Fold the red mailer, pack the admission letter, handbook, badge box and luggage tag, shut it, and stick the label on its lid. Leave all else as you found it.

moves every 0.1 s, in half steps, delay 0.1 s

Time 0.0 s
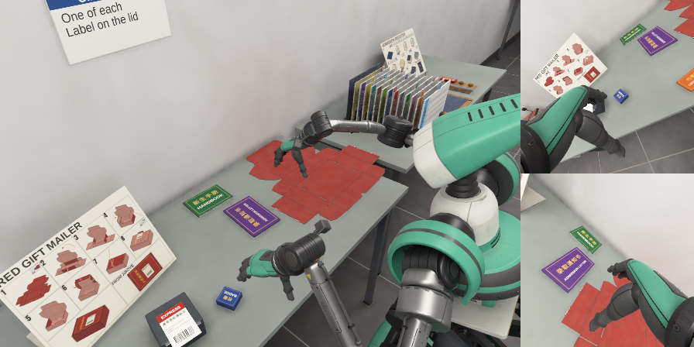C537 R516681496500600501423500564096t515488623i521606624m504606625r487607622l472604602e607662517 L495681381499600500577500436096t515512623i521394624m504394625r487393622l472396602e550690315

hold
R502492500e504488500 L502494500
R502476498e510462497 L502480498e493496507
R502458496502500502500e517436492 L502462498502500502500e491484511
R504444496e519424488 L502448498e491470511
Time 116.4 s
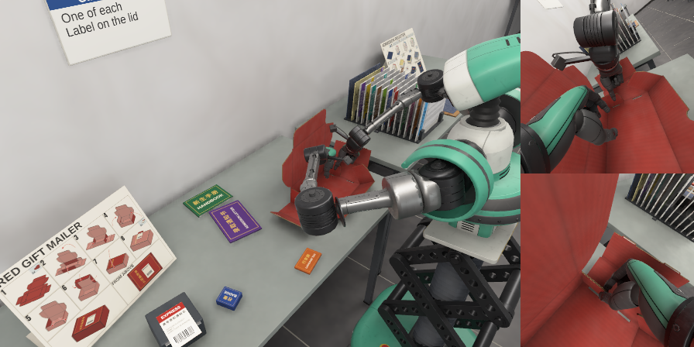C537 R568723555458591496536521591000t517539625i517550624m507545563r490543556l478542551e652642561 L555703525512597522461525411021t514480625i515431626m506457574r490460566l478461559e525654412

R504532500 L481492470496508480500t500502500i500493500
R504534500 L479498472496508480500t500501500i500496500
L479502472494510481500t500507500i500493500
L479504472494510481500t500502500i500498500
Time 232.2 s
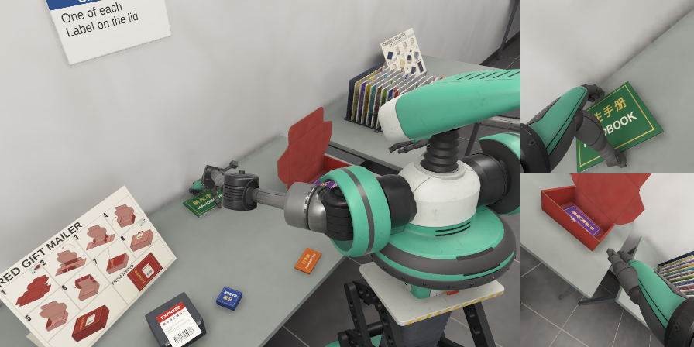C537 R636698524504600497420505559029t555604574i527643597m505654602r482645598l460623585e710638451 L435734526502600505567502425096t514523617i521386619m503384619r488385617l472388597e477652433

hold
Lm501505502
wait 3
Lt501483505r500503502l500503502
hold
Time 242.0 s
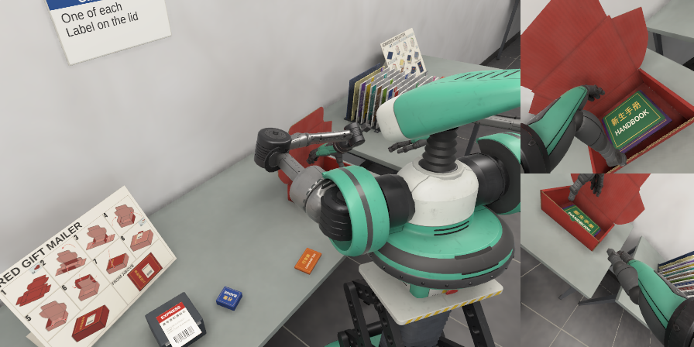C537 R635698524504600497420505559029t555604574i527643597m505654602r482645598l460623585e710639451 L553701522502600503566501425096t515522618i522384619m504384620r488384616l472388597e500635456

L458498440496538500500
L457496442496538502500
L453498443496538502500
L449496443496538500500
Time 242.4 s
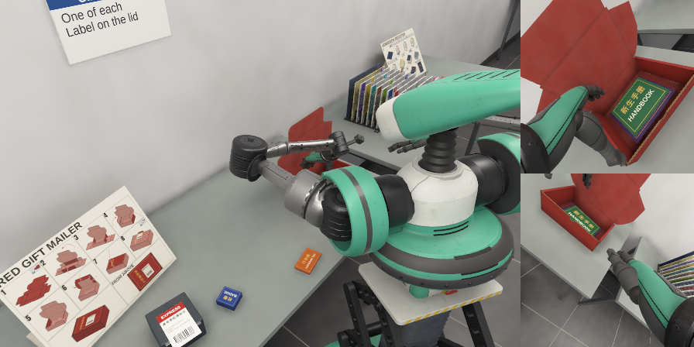C537 R635698524504600497420505559029t555604574i527643597m505654602r482645598l460623585e710639451 L544700509502600501543500410096t515522618i522384619m504384620r488384616l472388597e484632444

L447498443496538500500
L445498442496538502500e441498402
L445498444496538502500e448498396
L445496444496540500500e458504391
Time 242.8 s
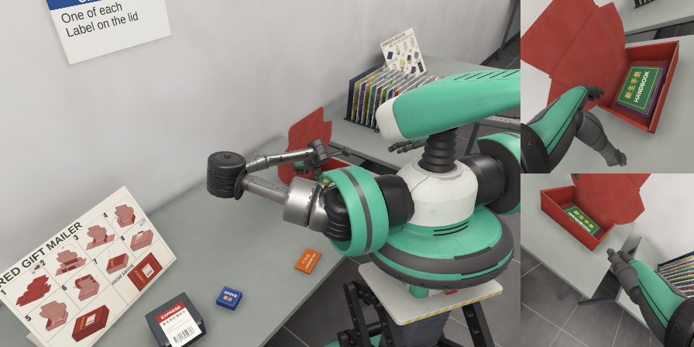C537 R635698524504600497420505559029t555604574i527643597m505654602r482645598l460623585e710639451 L533700497501600499517499401096t515522618i522384619m504384620r488384616l472388597e471632425

L443498444496540500500
L441496446496538500500
L437498450496538502500
L428496459498538502500
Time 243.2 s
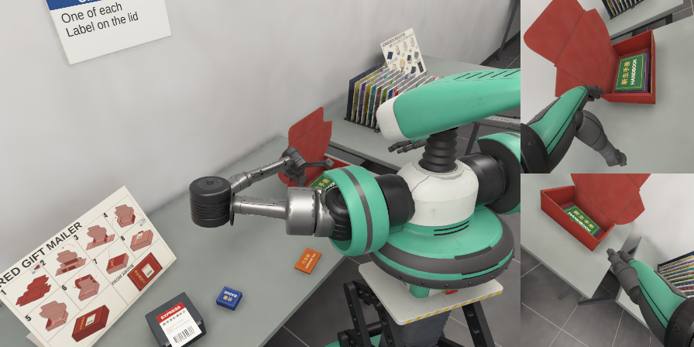C537 R635698524504600497420506559029t555604574i527643597m505654602r482645598l460623585e710638451 L521699486500600496489497401096t515522618i522384619m504384620r488384616l472388597e464634403

L412498479498532502500
L396496500498526500500
L388496513496522500500
L396496518498520500500
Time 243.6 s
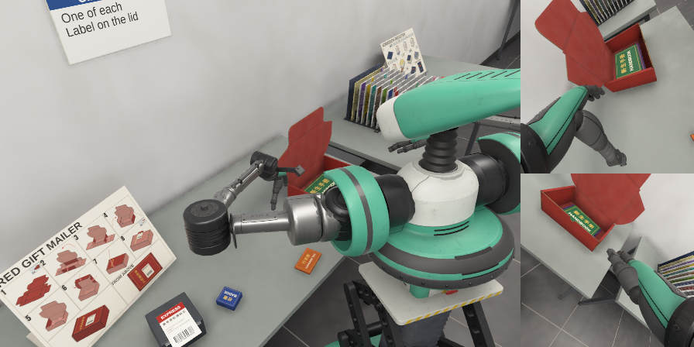C537 R635698524504600497420505559029t555604574i527643597m505654602r482645598l460623585e710638451 L502698483499600496468496405096t515522618i522384619m504384620r488384616l472388597e463638386

L435498512
L476500504500504502500
hold
hold
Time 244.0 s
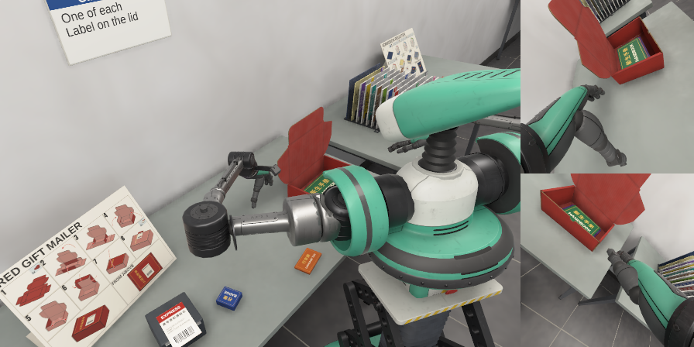C537 R635698524504600497420506559029t555604574i527643597m505654602r482645598l460623585e710638451 L491698485498600495462495408096t515521618i522384619m504384620r488384616l472388597e463638385

hold
hold
B500498502
L500498500 B500492510
B499484521
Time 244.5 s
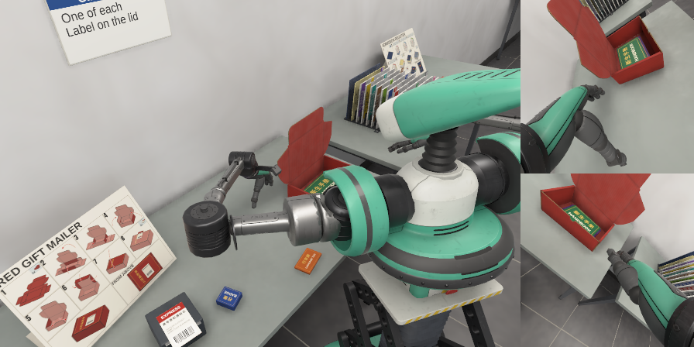C537 R635698524505600497420506559029t555604574i527643597m505654602r482645598l460623585e710638451 L491698485498600495462495408096t515521618i522384619m504384620r488384616l472388597e464638384

B499474533
B499466543
B499458552
B499453560
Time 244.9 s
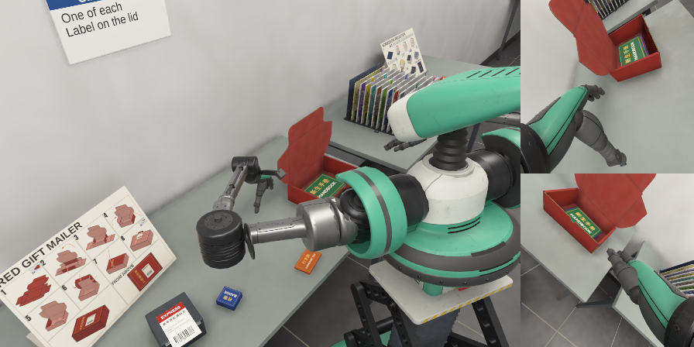C537 R633698530505600497415506552029t555604574i527643597m505654602r482645598l460623585e714638463 L492698478499600495470495405096t515521618i522384619m504384620r488384616l472388597e474638376

B499447567
B500444571
B500442574
B500441575
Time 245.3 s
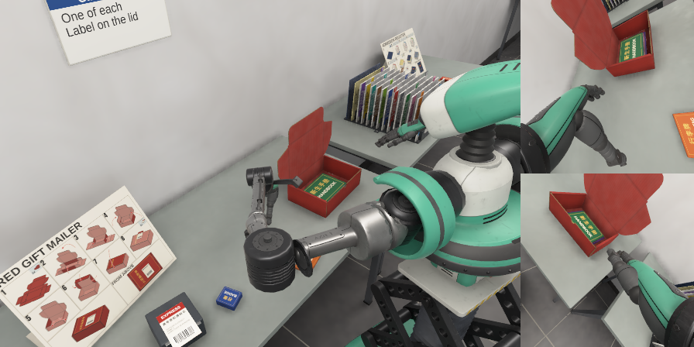C537 R628698541505600498407506536029t555604574i527643597m505654602r482645598l460623585e720638491 L500698464499600495488495401096t515521618i522384619m504384620r488384616l472388597e500638360

B499442574
B500444571
B500448566
B499453559
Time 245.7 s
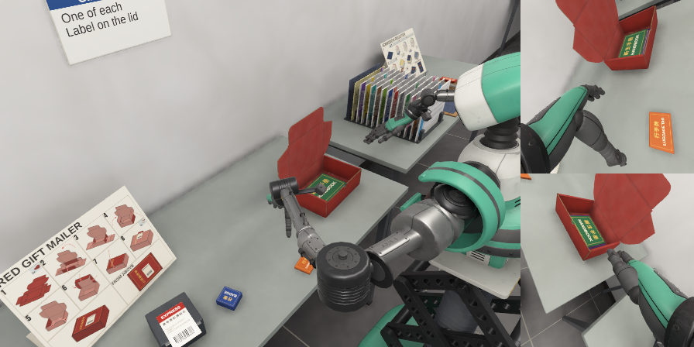C537 R620698552505600499401505515029t555604574i527643597m505654602r482645598l460623585e720638522 L510698450500600495509495401096t515521618i522384619m504384620r488384616l472388597e532638349

B499460550
B499468541
B499476531
B499485520
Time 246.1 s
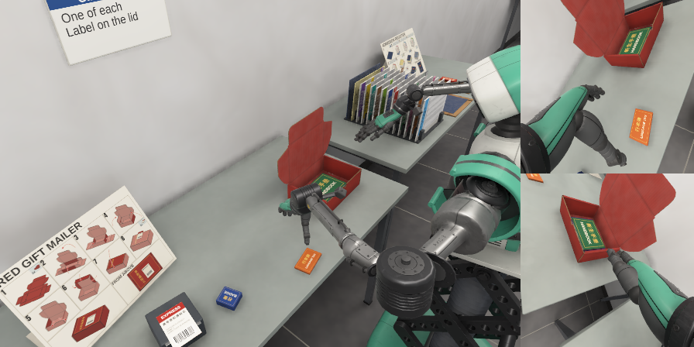C537 R613698560505600500400505501029t555604574i527643597m505654602r482645598l460623585e716638544 L520698442501600495523495403096t515521618i522384619m504384620r488384616l472388597e556638345

hold
hold
hold
hold
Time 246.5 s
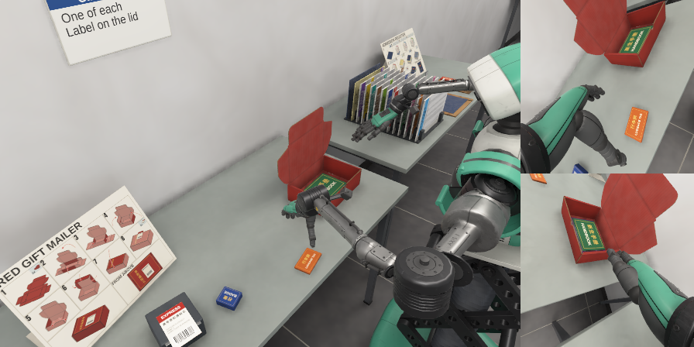C537 R611698561506600500400506497029t555604574i527643597m505654602r482645598l460623585e715638549 L522698440501600495527495404096t515521618i522384619m504384620r488384616l472388597e562638345

hold
Li500500499m500499499r500499500
Lt502506496i500494495m500494495r500494496l500496496
Lt502511492i499489491m500488490r500493494l499491492
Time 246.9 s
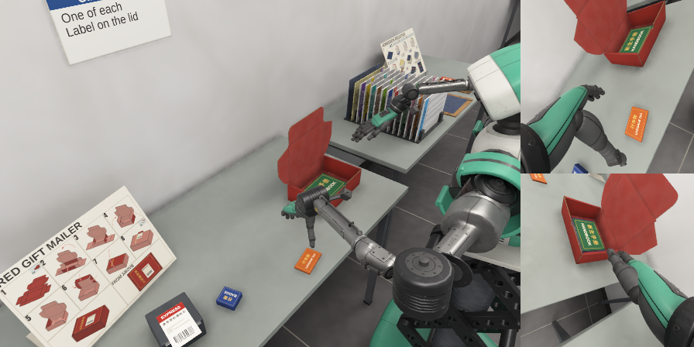C537 R611698561505600500400505497029t555604574i527643597m505654602r482645598l460623585e715638549 L522698440501600495527495404096t515522618i522384619m504384620r488383616l472388597e562638345

Lt499513490i499488490r500489491l497488488
Lt499507493i500492493m500492493r500490492
Lt499504496l498494493
hold
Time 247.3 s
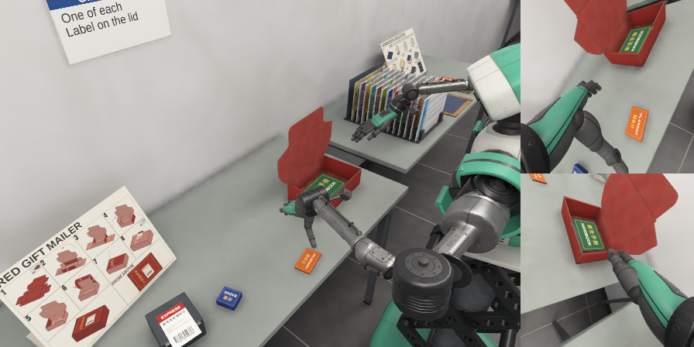C537 R611698560506600500400506497029t555604574i527643597m505654602r482645598l460623585e715638549 L521698440501600495527495404096t515535608i521372608m504372610r488372607l470377586e562638345

Lt500501499
hold
Lt500499500r500501501l500501501
L481504490500492500500t500496504i500502503m500502503r500505504l501504505
L450512473502478500500t500497502i500501501m500501501r500506505l502504505
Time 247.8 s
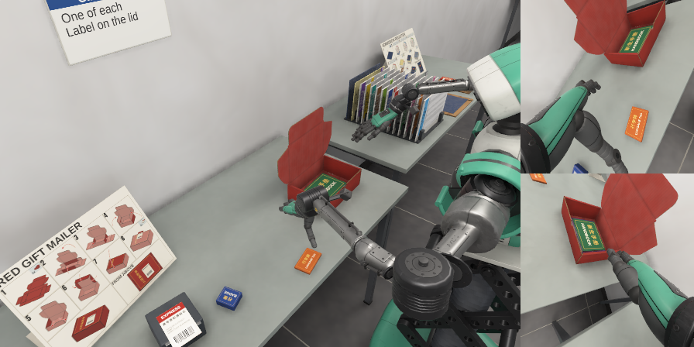C537 R611698560506600500400506497029t555604574i527643597m505654602r482645598l460623585e715638549 L521698440501600495527495404096t515536607i521371607m504370608r488370605l469376584e562638345

L426518459504468500500i500502502m500502502r500503502l501501501
L420518456504466500500t500496504i500507506m500506505r500506504l501504504
L420518456502464500500t500491507i500512509m500511509r500506504l501505505
L422518458502464502500t500490508i500507505m500512509l501506505
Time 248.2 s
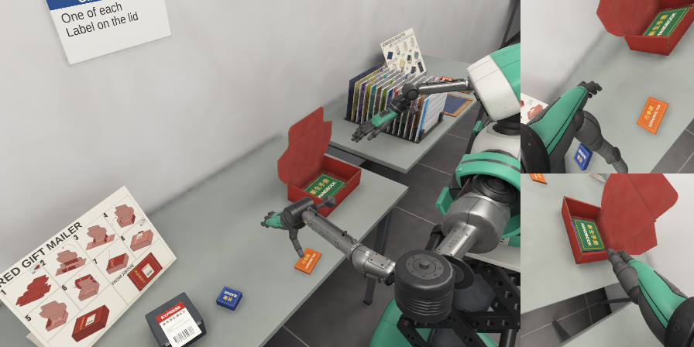C537 R611698560506600500400506497029t555604574i527643597m505654602r482645598l460623585e715638549 L507702432503600498547496412096t515531611i521376613m504375613r488377610l471382591e563639344

L422518458504466502500t500491505i500507504m500512508r500507506l500506505
L422518456504466502500t500494503i500506504m500506504r500510507l500505504
L420518456504464500500t500496502i500511507m500505503r500511507l499507505
L420518456502464500500t500496503i500511506m500506503r500506503l499506504
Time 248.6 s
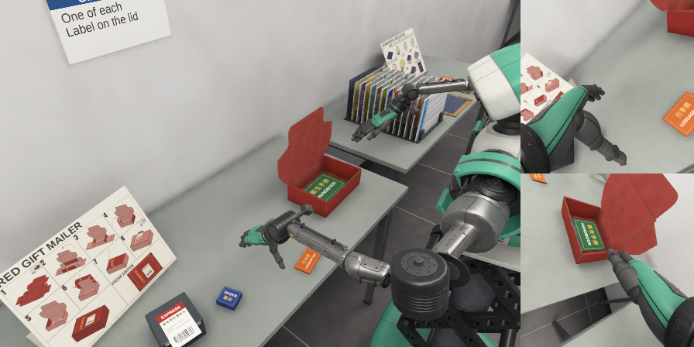C537 R611698561505600500400505497029t555604574i527643597m505654602r482645598l460623585e715638549 L491706424503600500568498426096t515520618i521386619m504388622r488387618l473392600e561639345

L422518458502466502500t500494504i500512505m500511503r500507502l500506504
L422518458502466502500t500493504i500505502m500506502l500504502
L422516458502466502500t500490504i500507501m500506501r500509501l500504502e477494528
L422516458502466502500t500487502i500506500m500505500l500502501
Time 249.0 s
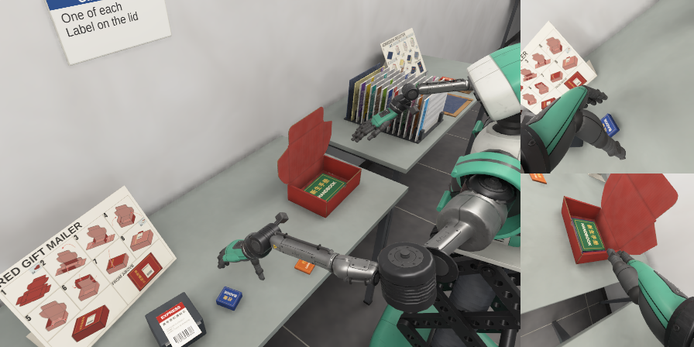C537 R611698561505600500400505497029t555604574i527643597m505654602r482645598l460623585e715638549 L474710415503600503584499445096t515513623i521398625m504397625r488395621l472400605e558639349

L439510468502474504500r500506500l500503501
L471506483502486502500t500496500i500502500m500504500r500504500l500502501
L492500495m500503500
hold
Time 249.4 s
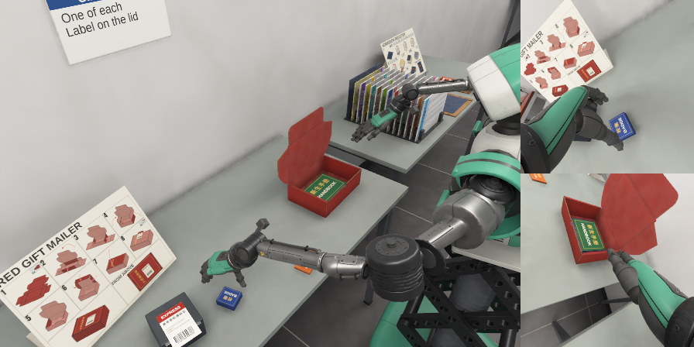C537 R611698561506600500400506497029t555604574i527643597m505654602r482645598l460623585e715638549 L464712410502600505591501459083t515502626i521404625m504403625r488403621l472403606e554639354

Lt500500499
Lt500498501i500503500m500502500r500502500l500502501
L500524500t500498500i500502500l500499500
L498562498t500497500i500501500m500501500l500501501
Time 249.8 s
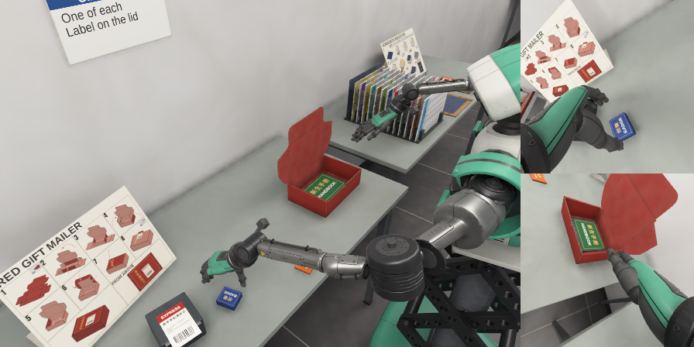C537 R611698561506600500400506497029t555604574i527643597m505654602r482645598l460623585e715638549 L464712410501600505591501459081t515502625i521406626m504405625r488405621l472404607e554639355

L498578498t500492501i500502501m500501500
L498566498t500500499i500500499
L500546500t500499500i500501500m500501500
L500538500t500495500i500503500m500503500
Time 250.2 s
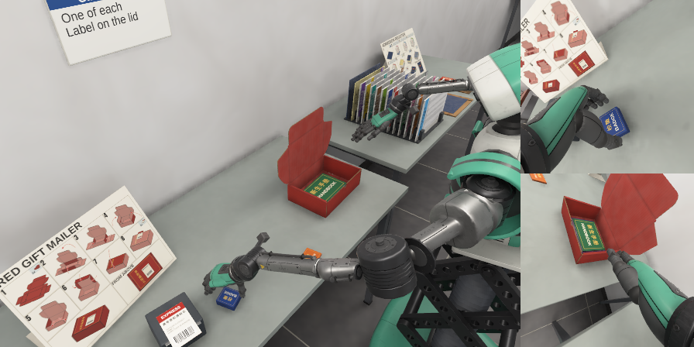C537 R611698561506600500400506497029t555604574i527643597m505654602r482645598l460623585e715638549 L464726409502600505591501459076t515498625i521408625m504406625r488406621l472405607e552642358

L500526500t500502500i500499500m500501500
Lm500499500
hold
Lm500499500
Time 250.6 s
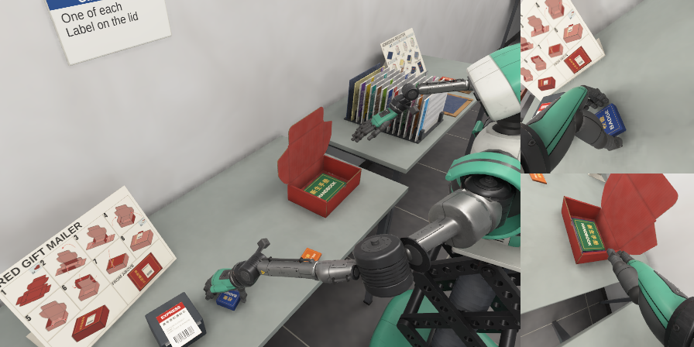C537 R611698561506600500400506497029t555604574i527643597m505654602r482645598l460623585e715638549 L464730409501600505591501459077t515499625i521407625m504407625r488406621l472405607e551644360

Lt500502500r499501500l500503501
Lt500496500i500506500m500506500r499507500l500511502
Lt500490500i500512500m500512500r500512500
Li500512500m500512500r500513500l500508501
Lt500491500i500506500m500510500r500505500l500506500
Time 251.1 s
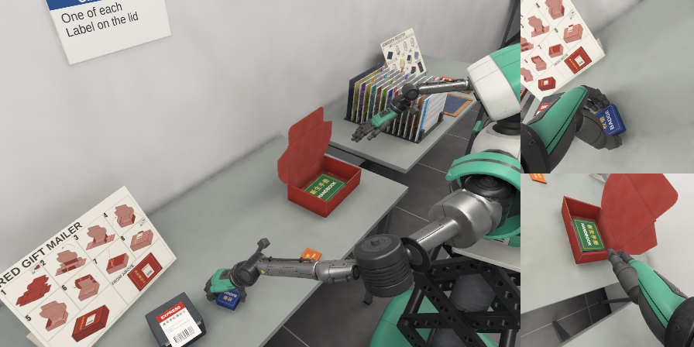C537 R611698561506600500400506497029t555604574i527643597m505654602r482645598l460623585e715638549 L464730409501600505591501459063t515494625i521416625m504415625r487415621l472415609e551644360

Lt500492500i500505500m500505500r500505500l500504500
Lt500499500i500502500m500500499r500505500l500503500
Lt500493499i500504499m500501499
Lt500487499i500507499m500502499r500501500
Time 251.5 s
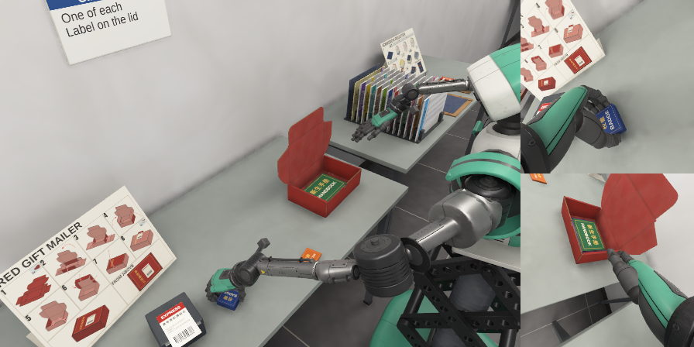C537 R611698561506600500400506497029t555604574i527643597m505654602r482645598l460623585e715638549 L464730409501600505591501459057t516492625i521420625m504419625r487421621l472421609e551644360

Lt500486499m500503500
Lt500484499i500509500m500506500l500503500
L502496500l500504500
L502490500i500509499
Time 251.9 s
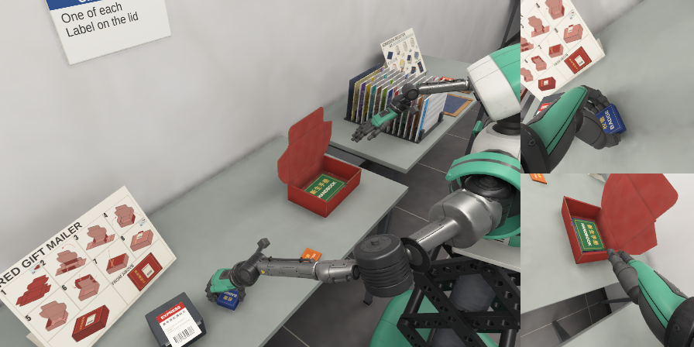C537 R611698561506600500400506497029t555604574i527643597m505654602r482645598l460623585e715638549 L464730409501600505591501459055t516490625i521420625m504420625r487420621l472423609e551644360

L500482500
L500476500
L500468500
L500460498
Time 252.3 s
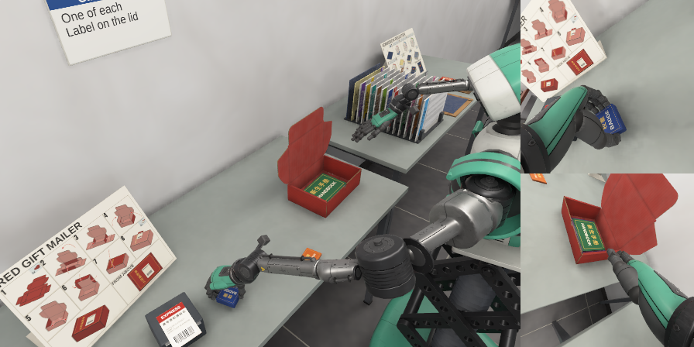C537 R611698561506600500400506497029t555604574i527643597m505654602r482645598l460623585e715638549 L464726409501600505591501459055t516491625i521421625m504421626r487420621l472425609e551643359

L500466500500502500500e505482492
Le500490498
hold
hold
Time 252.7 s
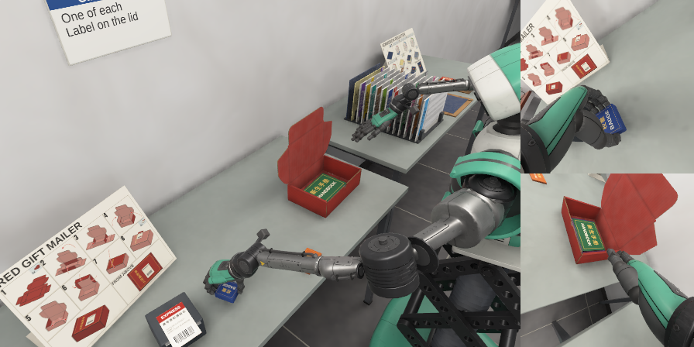C537 R611698560506600500400506497029t555604574i527643597m505654602r482645598l460623585e715638549 L464721409501600505591501458055t516491625i521421625m504421626r487420621l472425609e552640357

L500496500
hold
L507496507
L531490537
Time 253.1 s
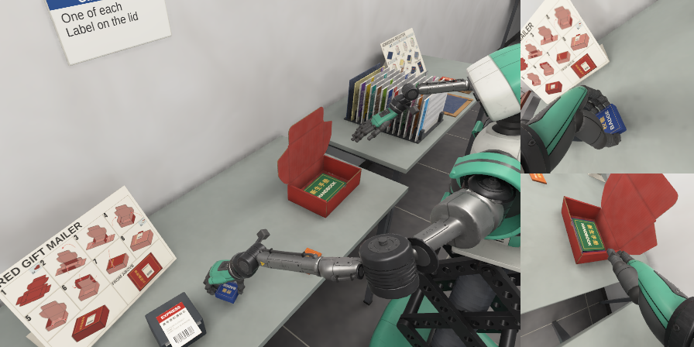C537 R611698560506600500400506497029t555604574i527643597m505654602r482645598l460623585e715639549 L464721409501600505591501458055t516491625i521421625m504421626r487420621l472425609e552641357

L556482570500502500500
L570478587500504500500
L570476587500504500500t499485498r501502500
L570476587500504500500
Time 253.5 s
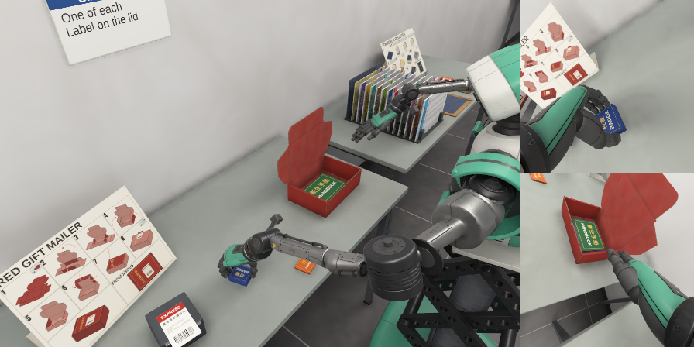C537 R611698561506600500400506497029t555604574i527643597m505654602r482645598l460623585e715639549 L475718423501600505590501457055t515491625i521421625m504421626r487420621l472425609e553640355

L570476587500504500500e493488511
L572478587500504500500e488488519
L572478587500504498500e483488529
L572478587500504498500
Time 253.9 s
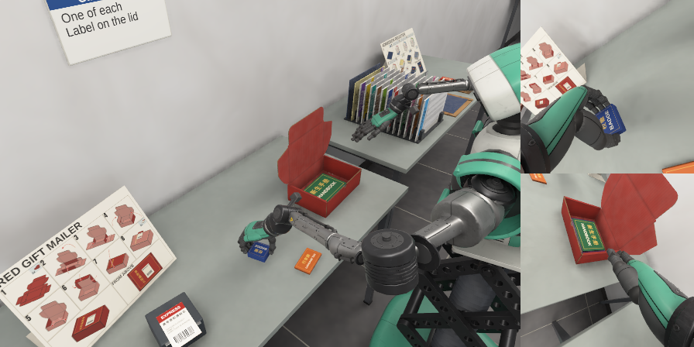C537 R611698560506600500400506497029t555604574i527643597m505654602r482645598l460623585e715638549 L490713441501600505589502454055t515491624i521421625m504421626r488420622l472425609e552638357

L570476587500504500500
L570478587500504500500
L572478587500504500500
L572480585500506500500e479486554
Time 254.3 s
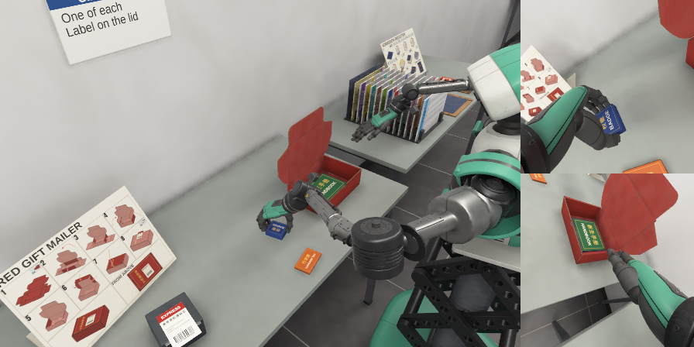C537 R611698560506600500400506497029t555604574i527643597m505654602r482645598l460623585e715638549 L504708459501600505588501452055t515491624i521421625m504421626r488420622l472425609e548636365

L574482586500508498500t501484499m500505498r500502500e478484564
L574480586500510500500
L576486582498512500500
L576480584500512500500
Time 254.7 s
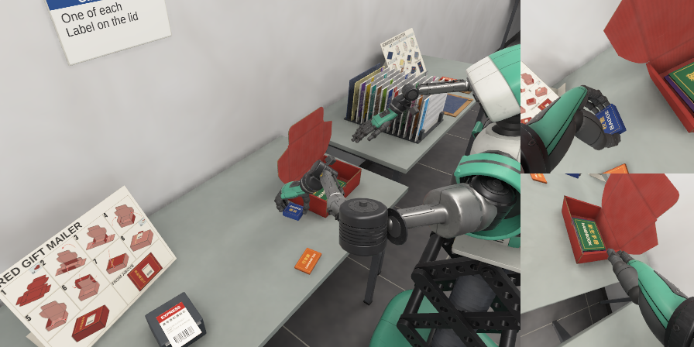C537 R611698560506600500400506497029t555604574i527643597m505654602r482645598l460623585e715639549 L519705477502600504585501447055t515491624i521421625m504421625r488420622l472425609e544634377

L578484582500512498500e490490577
L578484584500512500500e494488580
L576484584502512500500e500490586
L576488584502512500500e504496587
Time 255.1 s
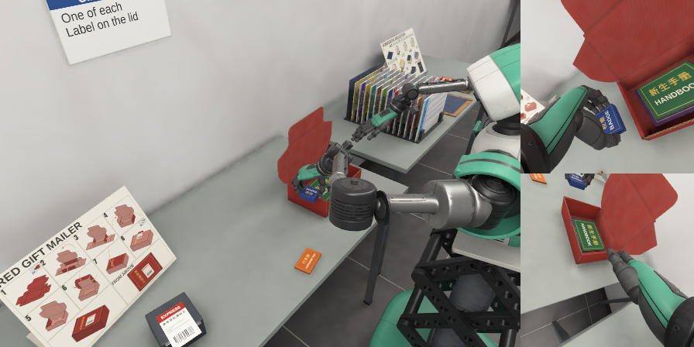C537 R611698560506600500400506497029t555604574i527643597m505654602r482645598l460623585e715638549 L535701494502600504580501440055t515491624i521421625m504421625r488420622l472425609e542632393

L572488585500510500500e509496591
L566492591500508500500e515500594
L561498594e524504603
L555504600502502500500e532508604
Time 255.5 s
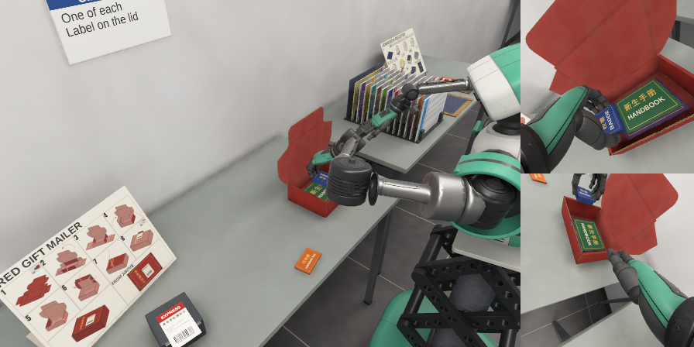C537 R611698561506600500400506497029t555604574i527643597m505654602r482645598l460623585e715638549 L550700512503600504576500435055t515491624i521421625m504421625r488420622l472425609e543631411

L550508601
L546514601
L539524592
L518548568e542532564
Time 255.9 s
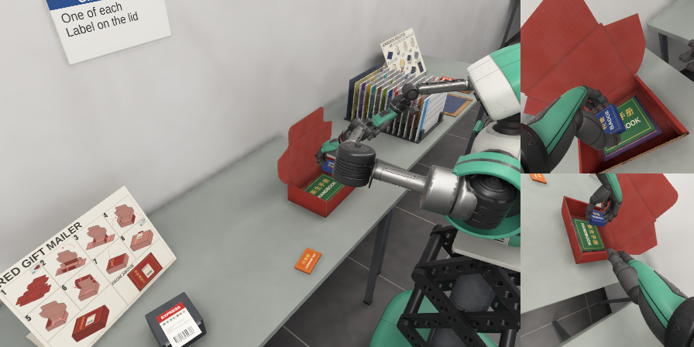C537 R611698561506600500400506497029t555604574i527643597m505654602r482645598l460623585e715638549 L560702533503600504576500434055t515491624i521421625m504421625r488420622l472425609e551634432

L498568540
L490576515
L492572503
L494558497
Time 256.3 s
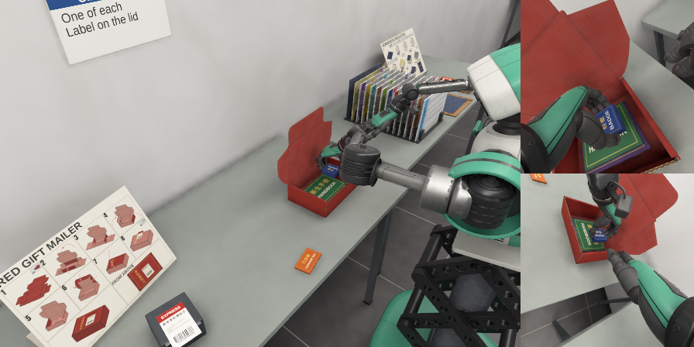C537 R611698561506600500400506497029t555604574i527643597m505654602r482645598l460623585e715638549 L561716540503600504576500435055t515491624i521421625m504421625r488420622l472425609e558642442

L498544498
L500530500
L500522500e506506505
hold
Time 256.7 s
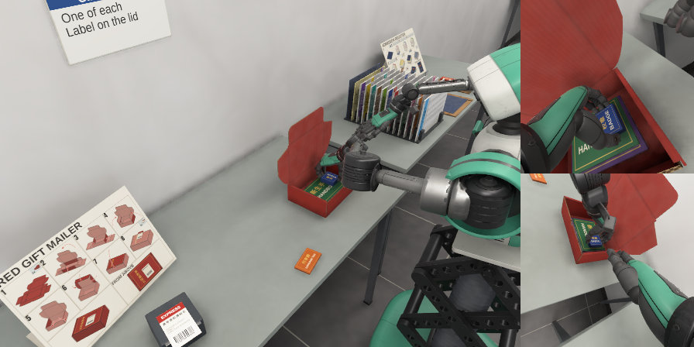C537 R611698561506600500400506497029t555604574i527643597m505654602r482645598l460623585e715638549 L561724541503600504576500435055t515491624i521421625m504421625r488420622l472425609e560648443

L498504498t501489500i500506500m500504500
Lt500497500i500502500m500501500r500501500
Lt500501500i500499500m500499500r500499500l500499500
Lt500501500i500499500m500498500r500498500l500498500
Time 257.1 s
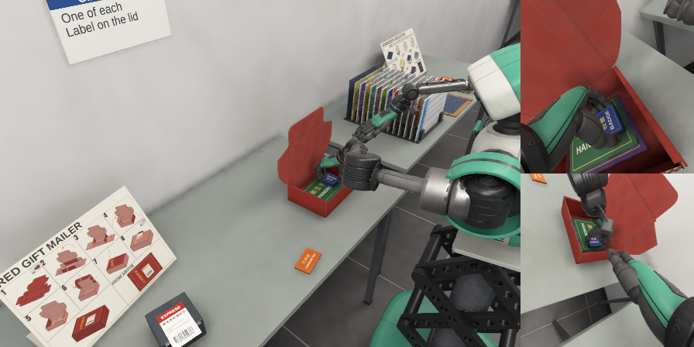C537 R611698561506600500400506497029t555604574i527643597m505654602r482645598l460623585e715638549 L561726540503600504576501435056t516492624i521420625m504420625r488421622l472425609e560648443

L500498500t500501500i500498500m500498500r500497500l500497500
Lt500502500i500497500m500497500r500497500l500497500
Lt500505500i500493500m500494500r500492500l500494500
Lt500503500m500494500l500488500
Lt499500500r500496500l501491500
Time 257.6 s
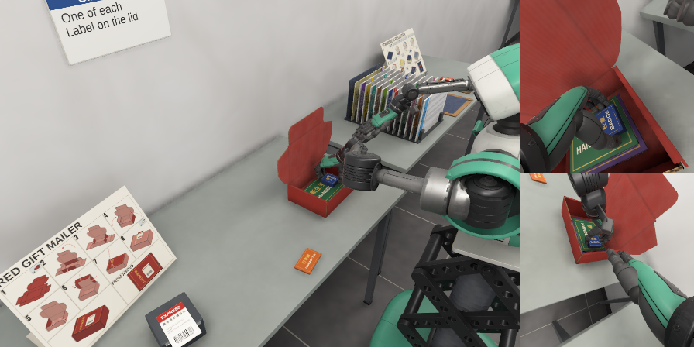C537 R611698561506600500400506497029t555604574i527643597m505654602r482645598l460623585e715638549 L560725540503600504576501435064t515495624i521416626m504416625r488415622l472420609e560648443

hold
L500496500l500499500
L500484500t500499500
L500464500l500499500
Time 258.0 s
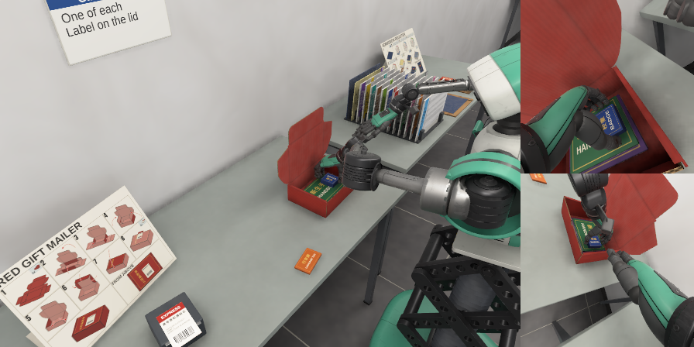C537 R611698561506600500400506497029t555604574i527643597m505654602r482645598l460623585e715638549 L561725540503600504576501435068t515495624i521412626m504412625r488411622l473410609e560648443

L500432498
L504408496e485450489
L518400484e483440484
L529414475
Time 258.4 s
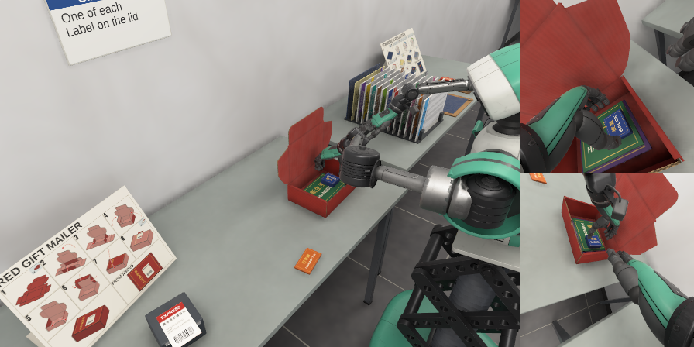C537 R611698561506600500400506497029t555604574i527643597m505654602r482645598l460623585e715638549 L561713540503600505576501435068t515495624i521412626m504412625r488411622l473410609e558642442

L522448480
L509482491
L502498498498500500500
hold
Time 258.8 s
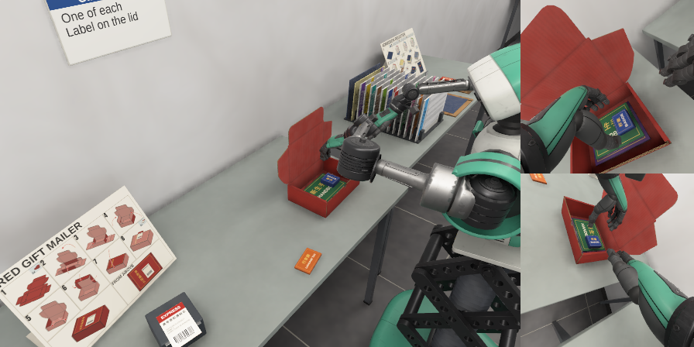C537 R611698560505600500400505497029t555604574i527643597m505654602r482645598l460623585e715638549 L565701537503600505576501435068t515495624i521412625m504412625r488411622l473410609e555635439

hold
L500500500t500503500i500496500m500496500r500496500l500497499
Lt500509500i500491500m500491500r500491500l499492497
Lt500513499i500489500m500486500r500489500l499489495
